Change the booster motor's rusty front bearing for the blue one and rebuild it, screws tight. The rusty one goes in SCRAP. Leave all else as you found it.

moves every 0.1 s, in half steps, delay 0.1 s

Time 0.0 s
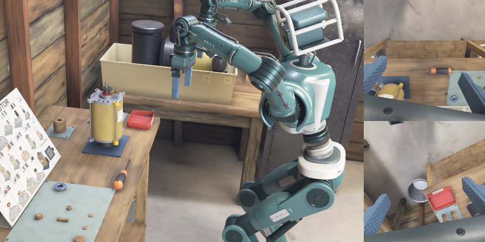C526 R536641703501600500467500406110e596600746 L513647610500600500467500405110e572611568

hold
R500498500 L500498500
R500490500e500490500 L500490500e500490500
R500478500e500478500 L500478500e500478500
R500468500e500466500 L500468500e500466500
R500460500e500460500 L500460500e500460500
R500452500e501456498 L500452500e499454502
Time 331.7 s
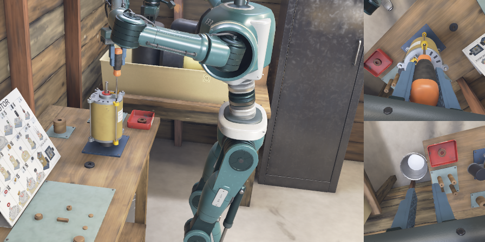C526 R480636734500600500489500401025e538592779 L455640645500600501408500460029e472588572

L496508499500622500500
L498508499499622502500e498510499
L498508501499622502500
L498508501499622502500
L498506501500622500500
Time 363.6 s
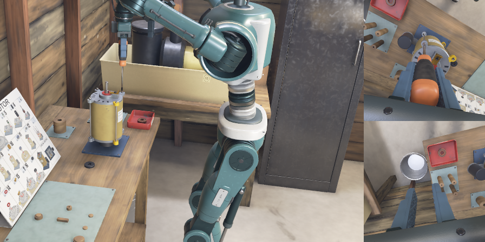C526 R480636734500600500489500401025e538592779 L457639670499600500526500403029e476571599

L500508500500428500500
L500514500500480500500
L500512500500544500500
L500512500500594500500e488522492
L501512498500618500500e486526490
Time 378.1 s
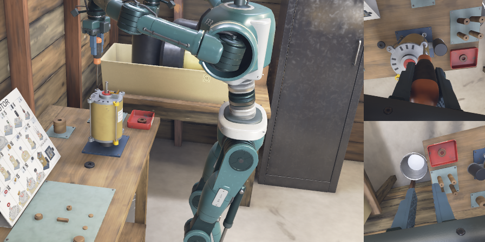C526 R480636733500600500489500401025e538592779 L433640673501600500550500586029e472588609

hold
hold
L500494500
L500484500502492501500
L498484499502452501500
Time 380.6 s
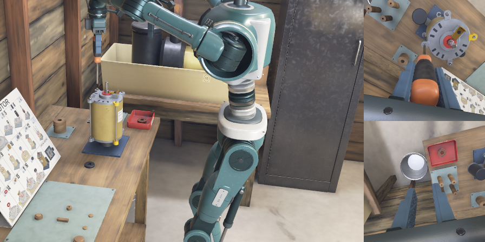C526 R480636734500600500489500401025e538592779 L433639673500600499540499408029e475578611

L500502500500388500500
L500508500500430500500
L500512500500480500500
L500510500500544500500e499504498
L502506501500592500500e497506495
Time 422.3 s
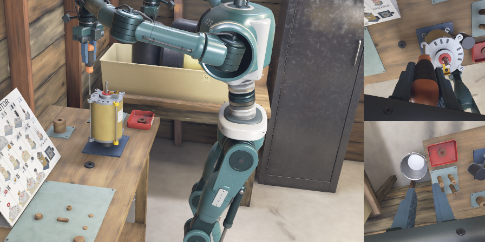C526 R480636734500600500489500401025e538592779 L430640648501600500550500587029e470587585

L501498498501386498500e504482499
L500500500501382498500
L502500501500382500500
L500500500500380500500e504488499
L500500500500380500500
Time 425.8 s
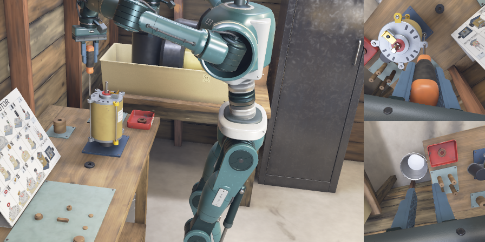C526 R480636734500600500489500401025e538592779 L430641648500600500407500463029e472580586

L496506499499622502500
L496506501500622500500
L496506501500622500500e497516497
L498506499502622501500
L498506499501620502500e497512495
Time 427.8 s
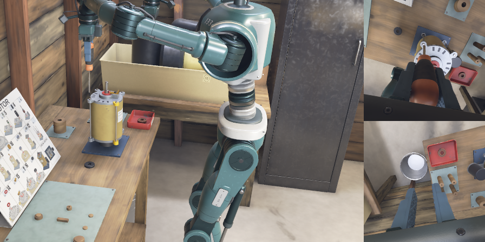C526 R480636734500600500489500401025e538592779 L429638648500600501488499599029e470585585

L502494499500380500500e504486501
L502496499501378498500
L502496501501380498500e505482504
L500494500500380500500
L502492501500380500500
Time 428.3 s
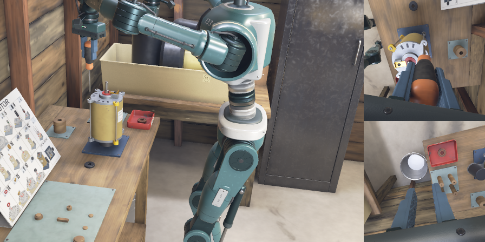C526 R480636734500600500489500401025e538592779 L430637648500600501406500535029e471581585

L502494501500380500500e507480504
L502494501500380500500
L502494501500380500500
L502496501500380500500e507482504
L500496500502380499500
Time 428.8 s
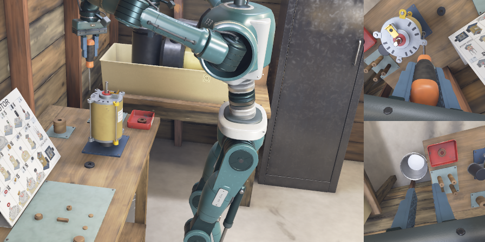C526 R480636734500600500489500401025e538592779 L430635648499600500426499433029e473577586

L500496500502380501500e509478507
L500498500500380500500
L502498501500380500500e509480511
L500500500500380500500
L500500500500380500500e509480511
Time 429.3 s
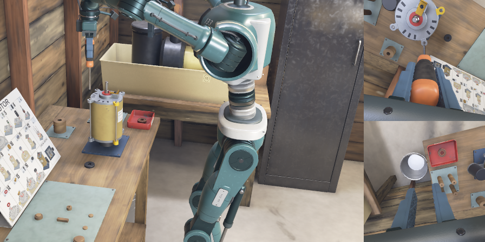C526 R480636734500600500489500401025e538592779 L430634648499600499526499403029e475572588

L500500500500380500500
L498498499502386501500e509480511
L498500499502428501500
L500498500500472500500
hold
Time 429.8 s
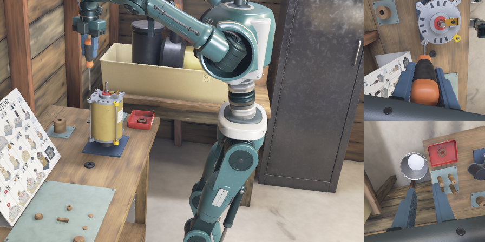C526 R480636734500600500489500401025e538592779 L430634648500600500590500456029e477567591

hold
L500516500
L500528500
L500528500
L498520499
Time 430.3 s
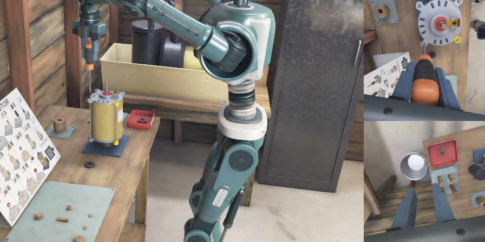C526 R480636734500600500489500401025e538592779 L430638648500600499590500457029e476569591

L500518500
L500514500500506500500
L500510500500546500500e497508497
L500508500500588500500e494514492
L500508500500610500500e491518489
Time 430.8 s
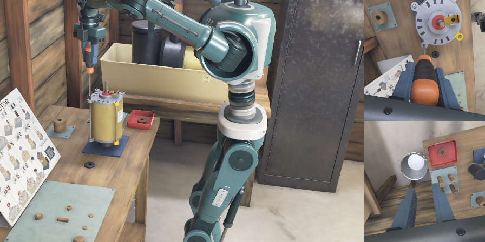C526 R480636734499600500489500401025e538592779 L430641648500600499579500439029e475570590

L500508500500614500500e491520487
L501508498500616500500e491520487
L501508498500616500500e491522487
L498508499500616500500e493520490
L498508499500608500500e491520493
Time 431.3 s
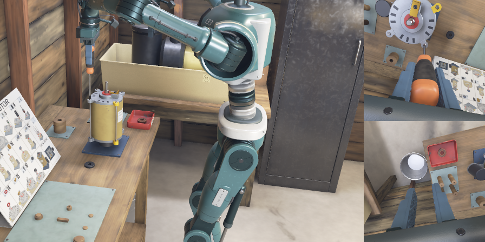C526 R480636734500600500489500401025e538592779 L430641648499600500489500401029e474575587

L498508499500570500500
L498508499500528500500
hold
hold
L500506500499534502500
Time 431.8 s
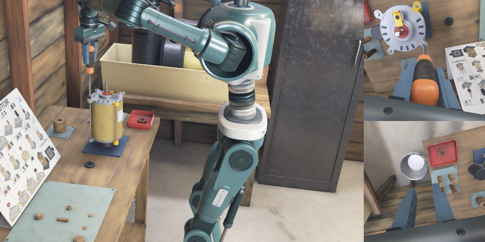C526 R480636734500600500489500401025e538592779 L430641648500600500451500413029e473577586

L500506500499564502500
L498506499500578500500e497510495
L498506499500576500500
L498506499500550500500
hold
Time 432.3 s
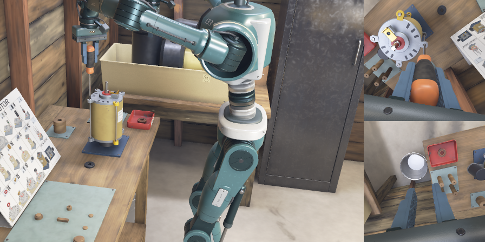C526 R480636734500600500489500401025e538592779 L430641648500600500414500449029e472579585

hold
hold
L500506500499544502500
L500506500499576502500
L498506499500560500500e499506498
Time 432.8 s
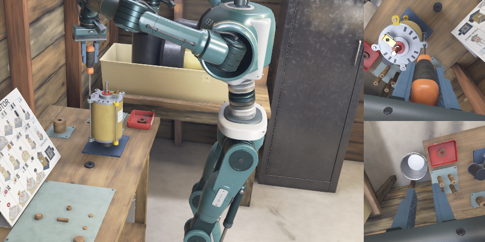C526 R480636734500600500489500401025e538592779 L430641648500600500405500468029e472580585

L498506499500526500500
hold
hold
L499506502499534502500
L499506502499556502500
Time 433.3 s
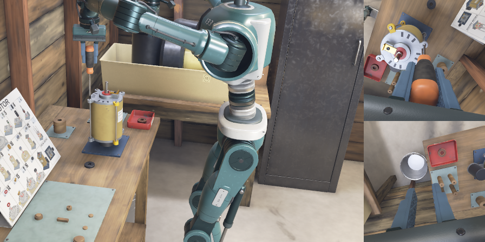C526 R480636734500600500489500401025e538592779 L430641648500600501401500486029e472580585

L498506499500544500500
L498506499
hold
L500506500499508502500
hold
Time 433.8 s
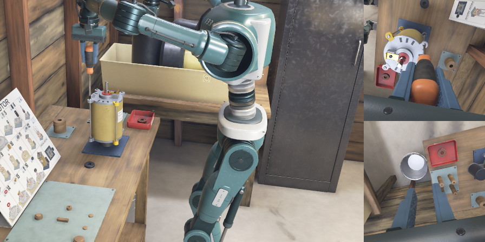C526 R480636734500600500489500401025e538592779 L430641648500600501400500508029e471582585

hold
L498504499500498500500
L498502499500492500500
L500494500500492500500
L500482500499492502500
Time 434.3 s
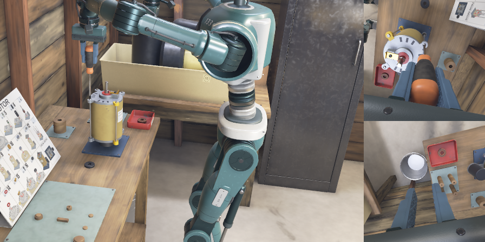C526 R480636734500600500489500401025e538592779 L430641648500600501400500505029e471582585

L500462500499478502500
L501448502500456500500e510468507
L505442504500440500500e514462510
L509444507500432500500e516462509
L520450516500428500500e515466513
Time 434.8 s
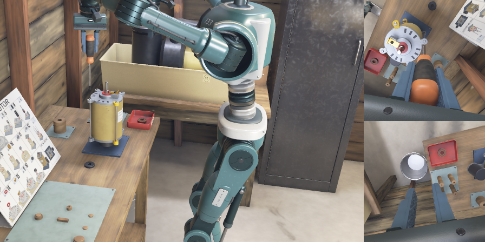C526 R480636734500600500489500401025e538592779 L431630648499600500404499471029e473576586

L532458526501426498500e515468515
L545476533500428500500e514470516
L551492539500428500500e514472518
L560500544500426500500e514474523
L562502547500426500500e516474525
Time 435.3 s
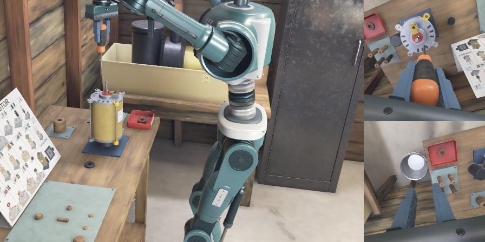C526 R480636734500600500489500401025e538592779 L441622656499600500443499418029e477567590

L560500546500428500500e518474530
L555502542502426499500e518474530
L548512536502426499500e517478528
L539524530500426500500
L524534519500426500500
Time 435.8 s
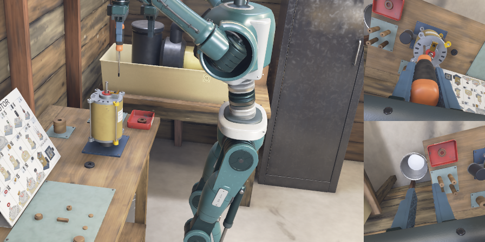C526 R480636734500600500489500401025e538592779 L455624668499600500506500400029e481561597

L512540510500426500500
L505542504500428500500e506494514
L502538501500432500500e506494514
L500522500502456501500e504496507
hold
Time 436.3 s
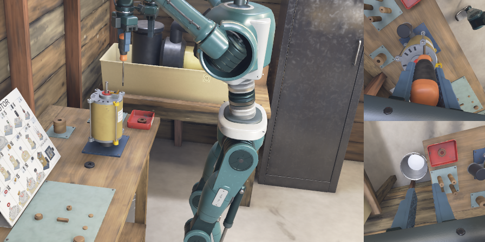C526 R480636734500600500489500401025e538592779 L458634670500600499564499424029e483559602

L498500499
hold
L500502500
L498514501
L496526505
L497526503
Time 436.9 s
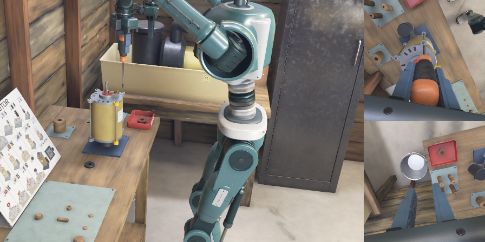C526 R480636734500600500489500401025e538592779 L457636670500600500566500425029e483560603

L498520501
L500516500
L500514500500506500500
L500510500499546502500
L498510499499588502500e486520492
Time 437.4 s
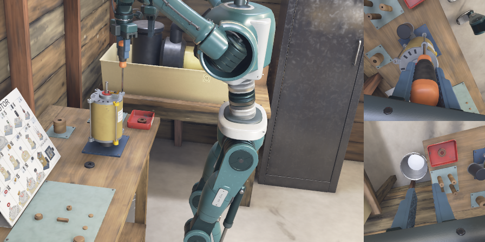C526 R480636733499600500489500401025e538592779 L457640671500600500565500424029e481562604

L499510498500610500500e482524489
L499510498500616500500e481528486
L498510499500616500500e482528489
L496508499500614500500e482530489
L498508499500616500500e484528489
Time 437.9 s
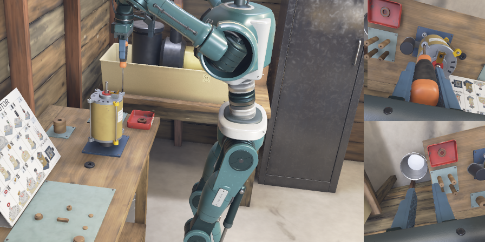C526 R480636733500600500489500401025e538592779 L457640671500600500480500402029e478568600

L498508499499608502500e486526490
L498508499499570502500e491518493
L498508499499530502500e497508497
hold
hold
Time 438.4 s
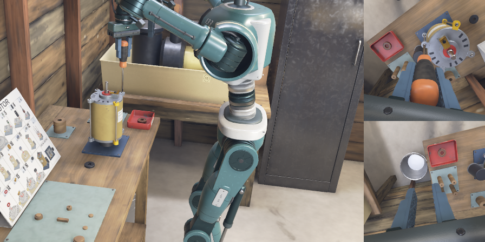C526 R480636734500600500489500401025e538592779 L457641670500600500421500439029e475572599

L496508499500534500500
L496508499500564500500
L496508499499578502500e493516496
L498508499499576502500e495512496
L498508499499550502500e497508497
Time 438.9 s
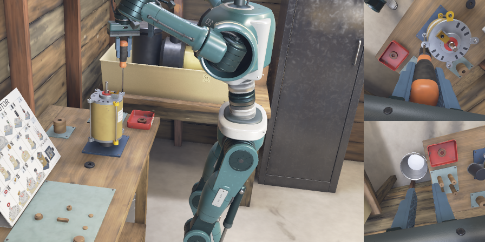C526 R480636733500600500489500401025e538592779 L457641670500600500405500470029e474575598

hold
hold
hold
L498508499499544502500
L496508499499576502500
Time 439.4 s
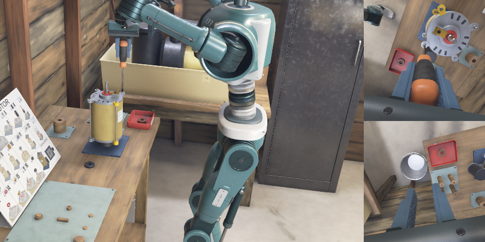C526 R480636734500600500489500401025e538592779 L457641670500600500401500490029e474576598

L496508499500560500500
hold
L498508499499510502500
hold
L498508499499510502500e502494501
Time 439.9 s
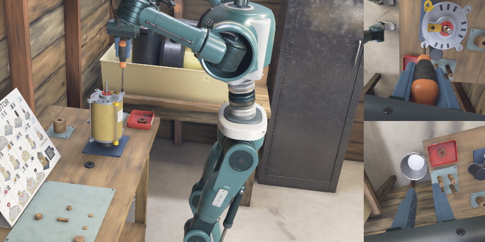C526 R480636733500600500489500401025e538592779 L457641670501600501403501524029e472578597

L498508499499532502500
L498508499499552502500
L498508499499544502500
hold
hold
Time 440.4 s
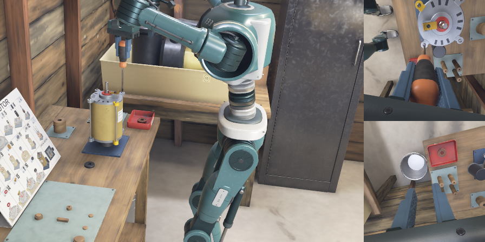C526 R480636734500600500489500401025e538592779 L457641670501600500411500546029e472579597

hold
L498506499499498502500
L498502499499492502500
L498494499499492502500
L498486499499490502500
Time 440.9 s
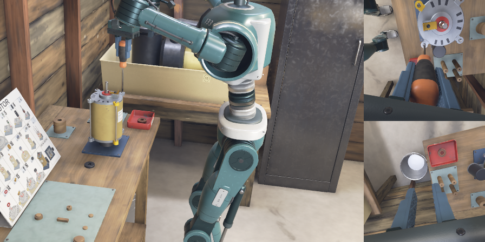C526 R480636734500600500489500401025e538592779 L457641670500600500410500543029e472579597

L498474499499464502500e508478500
L500470500500430500500e512470503
L496468501500406500500e513468506
L489472503500396500500e514470508
L476478504500392500500e513476512
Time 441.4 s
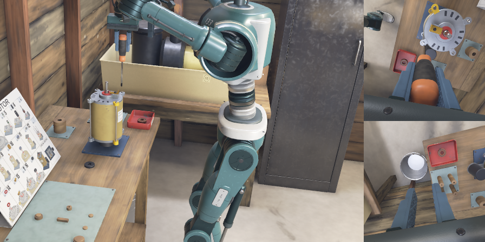C526 R480636734500600500489500401025e538592779 L456634670499600500400499491029e474574597

L463484504500390500500e512482518
L452492507502392501500e507492525
L443496509502392501500e506498529
L442500508500392500500e505504535
L442500506499392502500e504508538
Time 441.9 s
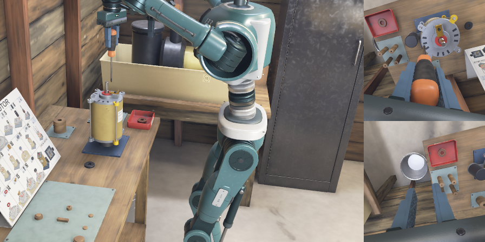C526 R480636734500600500489500401025e538592779 L445631672500600500453500412029e477570603

L448504506499392502500e504512537
L455504506502390501500e503512534
L467508505502392501500e504508528
L481510503499392502500e505504520
L491512502499392502500e502504509
